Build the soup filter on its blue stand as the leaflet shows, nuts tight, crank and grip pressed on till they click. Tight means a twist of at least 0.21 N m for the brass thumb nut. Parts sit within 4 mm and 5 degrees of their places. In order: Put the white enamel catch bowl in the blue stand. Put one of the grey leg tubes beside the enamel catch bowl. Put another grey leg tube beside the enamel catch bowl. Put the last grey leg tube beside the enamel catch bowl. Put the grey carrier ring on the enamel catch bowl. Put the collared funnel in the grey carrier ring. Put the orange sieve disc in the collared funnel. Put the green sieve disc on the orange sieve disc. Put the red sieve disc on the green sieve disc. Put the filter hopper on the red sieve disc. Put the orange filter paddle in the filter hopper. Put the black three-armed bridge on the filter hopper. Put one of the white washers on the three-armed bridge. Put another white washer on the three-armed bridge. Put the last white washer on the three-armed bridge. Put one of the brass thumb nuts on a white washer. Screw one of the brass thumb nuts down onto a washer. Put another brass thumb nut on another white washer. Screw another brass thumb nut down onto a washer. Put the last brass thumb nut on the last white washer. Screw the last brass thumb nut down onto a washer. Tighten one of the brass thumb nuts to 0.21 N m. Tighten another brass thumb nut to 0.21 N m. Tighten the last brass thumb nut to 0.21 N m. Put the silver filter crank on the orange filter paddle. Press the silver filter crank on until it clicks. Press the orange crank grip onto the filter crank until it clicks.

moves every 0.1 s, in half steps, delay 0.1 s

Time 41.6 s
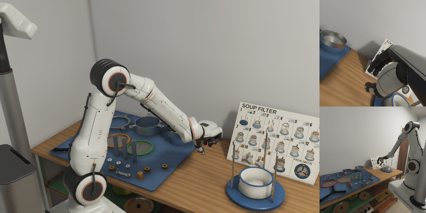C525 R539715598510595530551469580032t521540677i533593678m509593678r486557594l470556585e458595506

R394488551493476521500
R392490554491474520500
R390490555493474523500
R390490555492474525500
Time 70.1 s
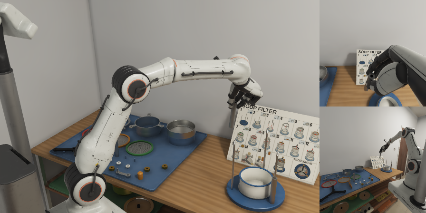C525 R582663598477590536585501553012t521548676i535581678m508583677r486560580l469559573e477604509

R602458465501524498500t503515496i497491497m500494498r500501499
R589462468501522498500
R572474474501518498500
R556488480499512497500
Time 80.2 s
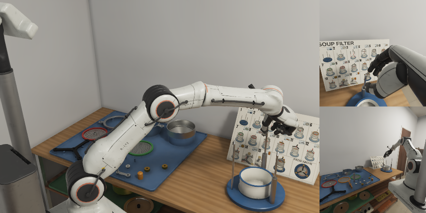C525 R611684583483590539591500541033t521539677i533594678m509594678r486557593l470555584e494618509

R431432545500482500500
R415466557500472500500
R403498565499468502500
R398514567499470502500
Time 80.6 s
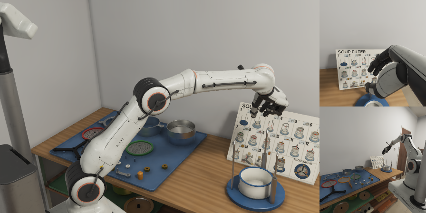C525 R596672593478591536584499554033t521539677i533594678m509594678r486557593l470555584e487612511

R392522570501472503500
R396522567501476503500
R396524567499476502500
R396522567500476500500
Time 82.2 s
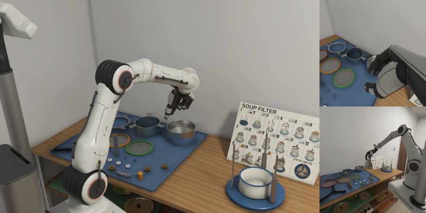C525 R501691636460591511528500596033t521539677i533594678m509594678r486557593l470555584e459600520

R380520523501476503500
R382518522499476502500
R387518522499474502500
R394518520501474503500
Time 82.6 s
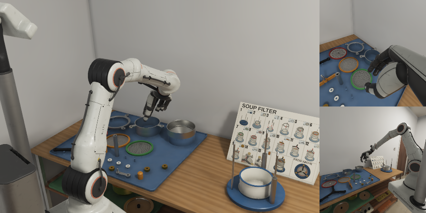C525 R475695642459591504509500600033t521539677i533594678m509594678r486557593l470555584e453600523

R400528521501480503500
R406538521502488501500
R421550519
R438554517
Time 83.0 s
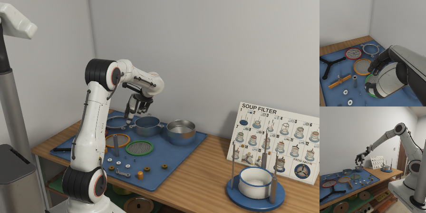C525 R450703647459591497493501600033t521539677i533594678m509594678r486557593l470555584e448602530

R453552515501500503500
R464544513
R475534509
R482524506
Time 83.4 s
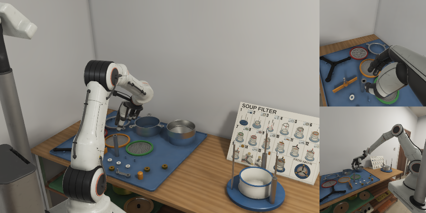C525 R441713650458591496493501600033t521539677i533594678m509594678r486557593l470555584e447604535

R491512501
hold
hold
hold
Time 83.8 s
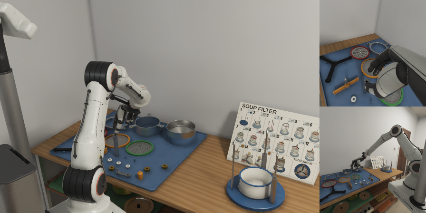C525 R438717651458591497493500600033t521539677i533594678m509594678r486557593l470555584e447605536

hold
hold
hold
R502498496
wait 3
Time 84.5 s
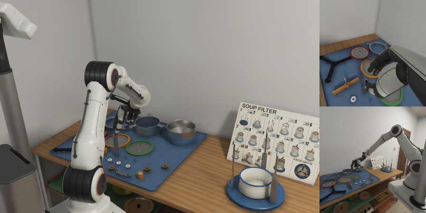C525 R438717651458591497493500600033t521539677i533594678m509594678r486557593l470555584e447605536

R494508498
R488518497
R486532496502500501500
R488538497
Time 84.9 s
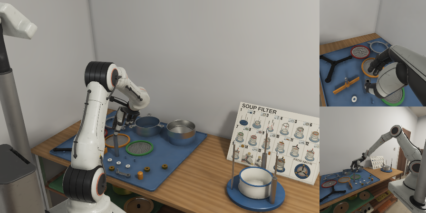C525 R436721651458591497493500600033t521539677i533594678m509594678r486557593l470555584e447606538

R494538498
R497528497
R501518498
R501512498
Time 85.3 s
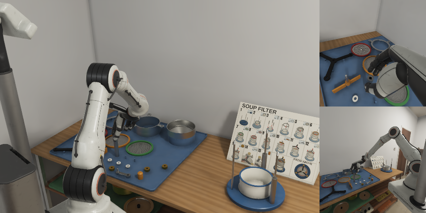C525 R436728651458591497493500600033t521539677i533594678m509594678r486557593l470555584e447609541

R501506498
hold
hold
hold
Rt500505500i500494500m500495500
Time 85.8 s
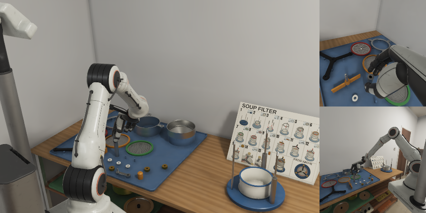C525 R436729651458591498493500600033t521539677i533594678m509594678r486557593l470555584e447609542

hold
Rt500505500i500494500m500495500
Rt500505500i500494500m500495500
Ri500494500m500495500
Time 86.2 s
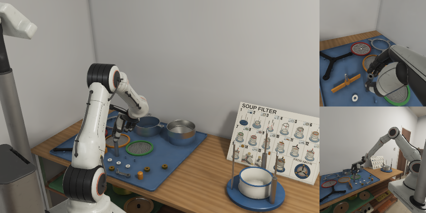C525 R436729651458591498493500600022t521544677i533587678m509588678r486557593l470555584e447609542

Rt500505500i500493500m500495500
Rt500500499i500498499m500495500
Rm500495500
Rt501508498i499495498m500499499r500500499
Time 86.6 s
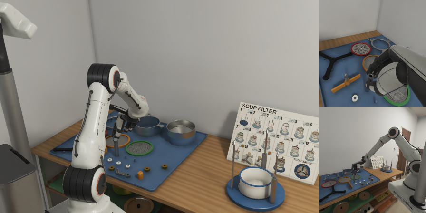C525 R436729651458591498493500600016t521545677i534582678m509581678r486557593l470555584e447609541

Rt501514497i499493499m500498498r500500496l500501497
Rt501514497l501501496
Ri499493498m500496498r500500496l501501496
Rt501511497r500500496l501501497
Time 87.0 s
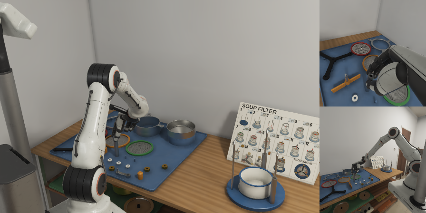C525 R436729651458591498493500600013t521548676i534582679m509583678r486557589l470557580e447609541

Rm500495498r499500496l501501497
Rr499501496l500501497
Rr500501496l500501497
hold
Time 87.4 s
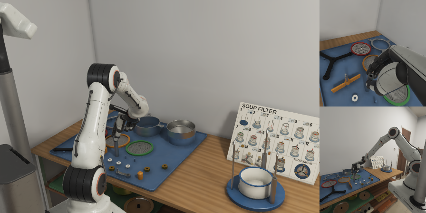C525 R436729651458591498493500600013t521548676i534582679m509583678r486558584l470558576e447609541

R499494497r500501496l500501497
R499488497
R499478497
R502468496t502511497r499502498l500500499
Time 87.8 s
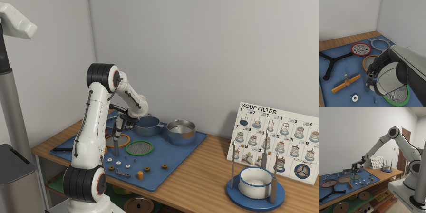C525 R436728651458591498493500600013t521548676i534582679m509583678r486559581l469559573e447609541

R509452493
R521432485t502512497i498492498
R543426470500506500500t502514496i498491497m499494497
R570438453500514500500t502515496m499493497r500501500
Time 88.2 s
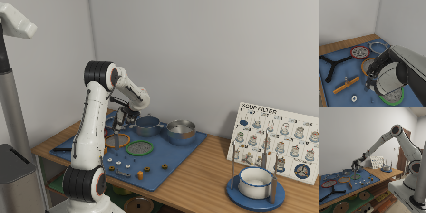C525 R440715648458591499496499600012t521548676i534581679m509582678r485560579l469559573e447603533

R590448442500520500500
R599452435497520501500i498491497m500495498
R602450433497518501500
R604450433498518499500
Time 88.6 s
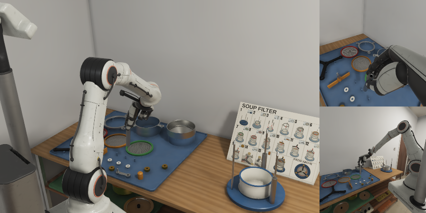C525 R461704636458590506511499599012t521548677i534581679m508581677r486561580l469559573e448596519

R604450433498518499500
R604450433498518499500
R602452434498516499500
R602450434496516500500
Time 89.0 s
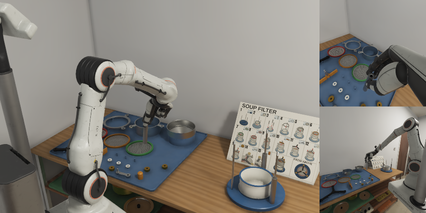C525 R484693622459590512525498597012t521548677i534581679m508581677r486561580l469559573e448593508

R602450434496518500500
R604450433498518499500
R603450435498518499500
R603450435498518499500
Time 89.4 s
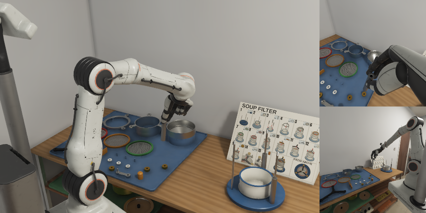C525 R506682608461590518538499592012t521548677i534581679m508581677r486561580l469559573e449592502

R602450434498518499500
R603448435498518499500
R603450437498518499500t503515496i497490497
R603450435498518499500
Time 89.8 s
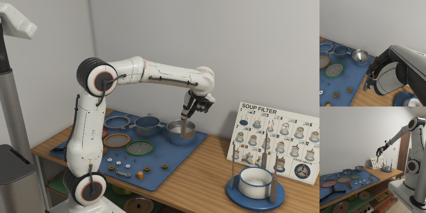C525 R529672595464590523551499586012t521548677i534581679m508581677r486561580l469559573e452592499

R604450433498518499500
R602450434498518499500
R600452438498518499500
R591454443500518500500
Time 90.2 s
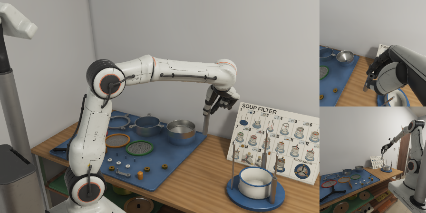C525 R551661581467590527562499578012t521548677i534582679m508581677r486561580l469559573e459594498

R580462449500516500500
R566472456498512499500
R554484464498510499500
R546500469
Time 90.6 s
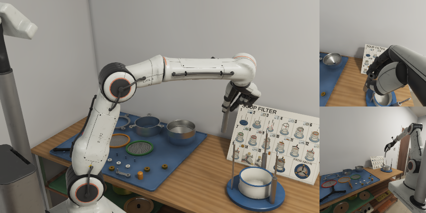C525 R565655572469590530569500572012t521548677i534582679m508581677r486561580l469559573e465596498

R536510476
R524510484
R513506490
R503500497501500498500
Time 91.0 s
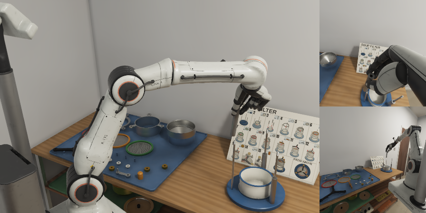C525 R573657568469590530570500571012t521548677i534582679m508581677r486561580l469559573e471599497

R498498499
hold
hold
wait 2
R496498500
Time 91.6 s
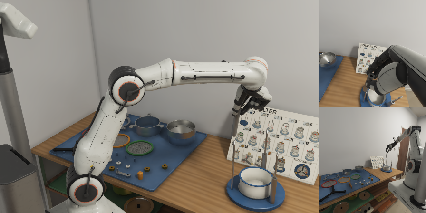C525 R573657568470591530570500571012t521548677i534582679m508581677r486561580l469559573e472599497

Ri498489495m500496498
hold
R496498498
hold
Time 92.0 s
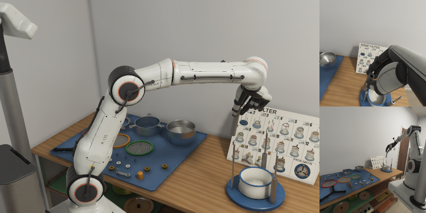C525 R573658568470591530570500571012t521548677i534581678m508581677r486561580l469559573e471599497

hold
R500500496
R500502494
R500504494
R500504494
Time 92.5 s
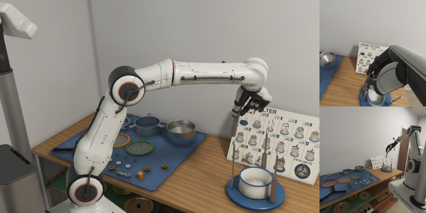C525 R573658567470591530570500571012t521548677i534581678m508581677r486561580l469559573e472599497

R500506494
R501506492
R499504491
R499504493
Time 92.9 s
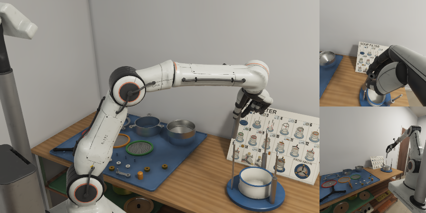C525 R574660566470590530570500571012t521548677i534581678m508581677r486561580l469559573e472599497

R500504494
R500506494
R500506496
R496506498
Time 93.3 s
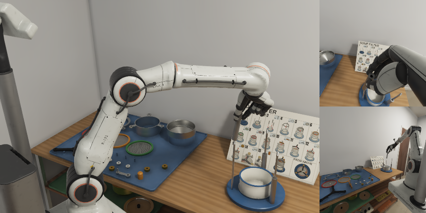C525 R574662565470590530570500571012t521548677i534581678m508581677r486561580l469559573e473600497

R496506498
R498506499
R498504499
R498506499
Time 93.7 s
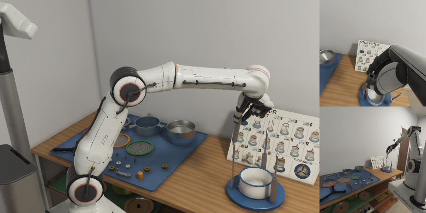C525 R574664565470591530570500571012t521548677i534581678m508581677r486561580l469559573e473600497

R498506499
R496506498
R496506498
R496506498
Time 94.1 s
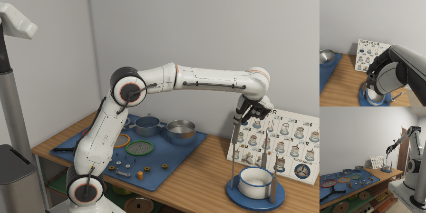C525 R574666565470590530570500571012t521548677i534581678m508581677r486561580l469559573e473600497

hold
hold
hold
hold
R495506502
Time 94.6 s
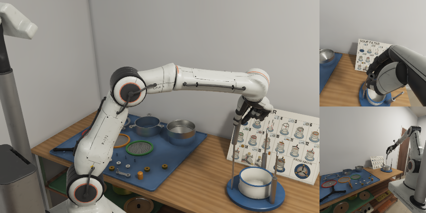C525 R574666565470591530570500571012t521548677i534581678m508582677r486561580l469559573e473600497

R489518506
R483532508
R483546510
R488560508
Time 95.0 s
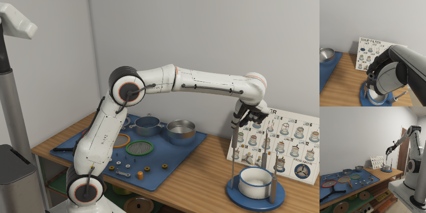C525 R572673567470591530570500571012t521548677i534581678m508582677r486561580l469559573e472599497

R492570503
R496584500
R496590498
R496590498t504516495i498490497
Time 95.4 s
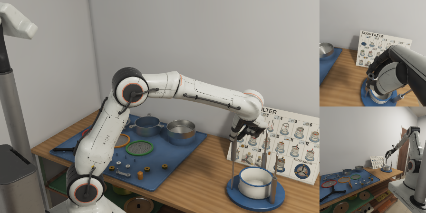C525 R572689567470591530570500571012t521548677i534581678m508582677r486561580l469559573e474601498

R496586500
R496580500
R496572500
R496564500
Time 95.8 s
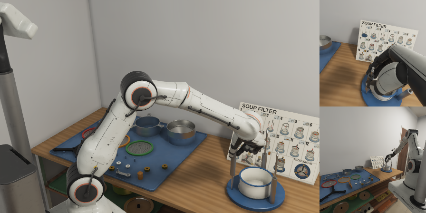C525 R572709567470591530570500571012t521549677i534582679m508583677r486561580l469559573e482605500

R497556501
R497548501
R496542500
R496532500
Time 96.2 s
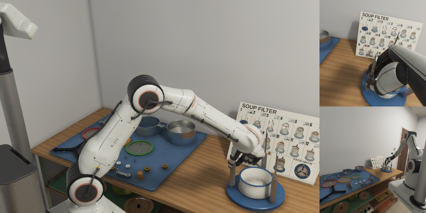C525 R572721567470591530570500571012t521549677i534582679m508583677r486561580l469559573e486609501

R497526501
R497516501
R497510501
hold
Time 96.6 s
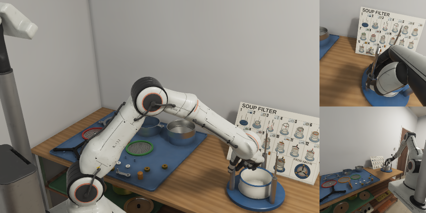C525 R572725567470591530570500571012t521549677i534581679m508582677r486561580l469559573e488610501

hold
Rt503512496i498492497m500496499
R496500500t501504499i499497499m500499500
Rt500499500i500501500m500501500
R497500501500498500500t500499500i500501500m500502500
Rt500498500i500502500m500502500
Rt500498500i500502500m500502500
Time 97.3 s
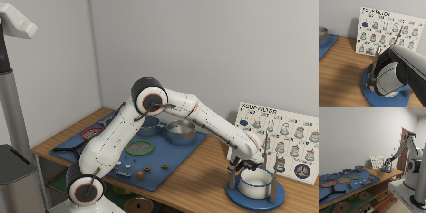C525 R572725567470591530570500571016t521547677i534583679m508584677r486561580l469559573e488610501

Rt500495500i500507500m500506500r500499502l500499502
Rt501492500i500510500m500510501r500500505l500500504
Rt501495500m500507501r500498505l501497507
Rt500498500r500497509l501499505
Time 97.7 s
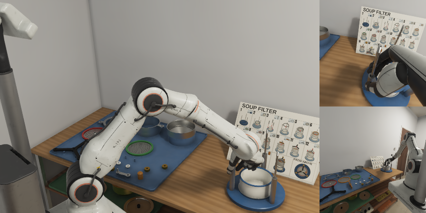C525 R571726568470591530570500572031t521540677i534592679m508593678r486560583l468559576e488610501

Rl502497505
Rr500499507l501498504
Rr500500503l501499504
Rr500500502
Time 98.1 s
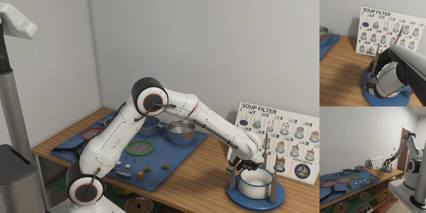C525 R572726567470591530570500572034t521539677i534594679m509594678r486557592l470555583e488610501

R498496499
R499492497
R502486494
R506478492
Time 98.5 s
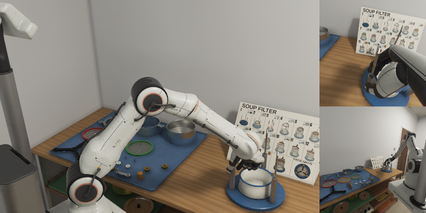C525 R572724567470591530570500572034t521539677i534594679m509594678r486557593l470555584e488610501

R507468490
R511444485
R514418482
R512392488
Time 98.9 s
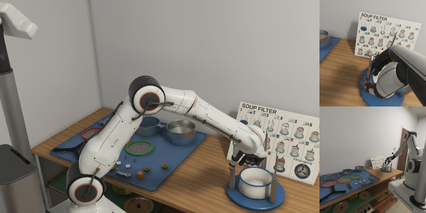C525 R575712564470591530570499572034t521539677i534594679m509594678r486557593l470555584e485607499

R502380494
R497374501
R492378509
R471402533499500502500
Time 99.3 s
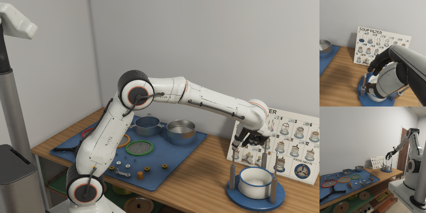C525 R575690564470591530570499571034t521539677i534594679m509594678r486557593l470555584e478603498

R448438556
R435500570
R433548576
R433576576
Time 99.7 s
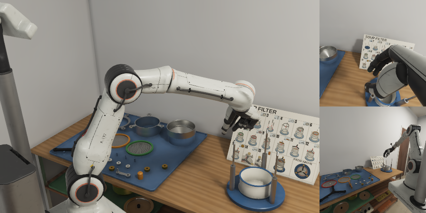C525 R562684579470591529570500571034t521539677i534594679m509594678r486557593l470555584e468598500

R437576573
R439574568
R445570559
R457566545
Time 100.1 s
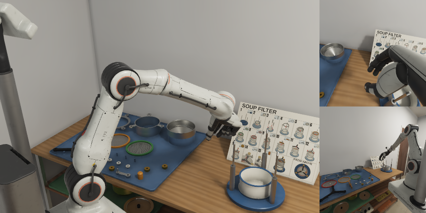C525 R550701594469591529570501572034t521539677i534594679m509594678r486557593l470555584e467598506

R470562531
R485556515
R495548502
R499526497
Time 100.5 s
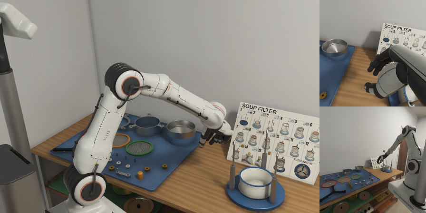C525 R546713598469591529570501571034t521539677i534594679m509594678r486557593l470555584e470601509

hold
R499498497501500498500
hold
hold
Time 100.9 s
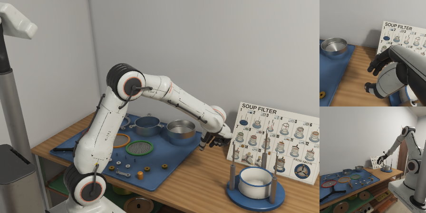C525 R546714598470591530570500571034t521539677i534594679m508594678r486557593l470555584e470601509

hold
Rt500490502i500515500m501506500r500500502
Rt498460502i500546495m500532499r499504521l500499507
Rt498436492i499570482m499564489r496536556l498510541
Rt500427473i497568471m497575474r491591558l492558563
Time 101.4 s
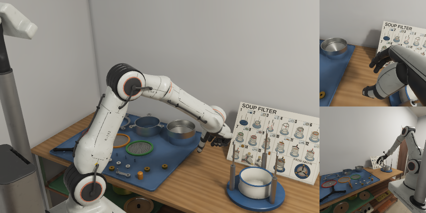C525 R546714598470591530570500571115t520499678i534642673m509630676r484564623l470554600e470601509

Rt501449471i495541476m497549476r495620521l486615528
Rt500475481i497519485m498521486r501587491l487605490
Rt501493493m499510492l494559467
Rt501498497i500502498m500507495r503510494l500517481
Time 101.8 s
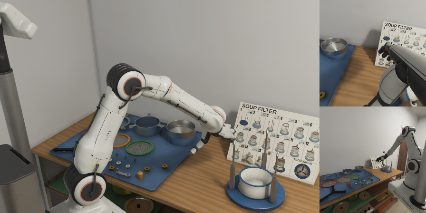C525 R546714598470591530570500571136t520449651i530684648m506679653r481681647l455669628e470601509

Rl501506492 B500501500
B500507500
B500518500
B500531500
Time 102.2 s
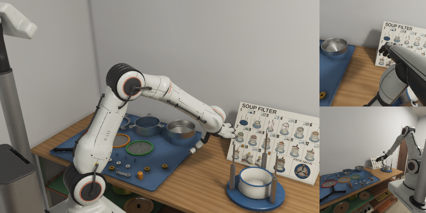C525 R544714600470590530570500571136t521448649i530685647m506685648r483686643l455680615e468601512

B501543500
B501553500
B501558500
B500562500
